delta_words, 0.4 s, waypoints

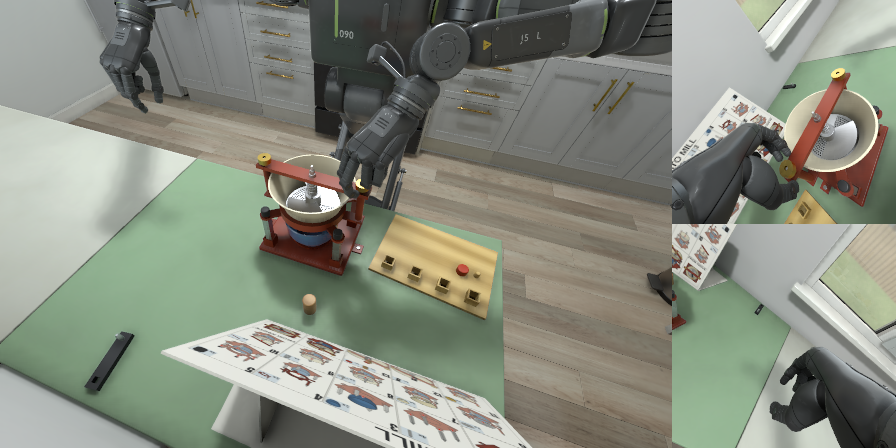R -387 331 612, 0 100 0, -33 0 -94, 16, tips 15 25 124, 15 69 125, 7 44 74, -10 40 66, -21 39 60. L 59 359 402, 0 100 0, 78 0 63, 35, tips 15 -21 124, 24 -71 125, 6 -72 125, -10 -40 66, -21 -39 60. Base. Camera 562, 2 76 65, 100 -3 0

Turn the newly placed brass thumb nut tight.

R left 1 ccw 1 open 1t500500500i500500500m500500499r500500500l500500500 L right 0 close 9t500495500i500504500m500504500r500500500l499500499 B500500500
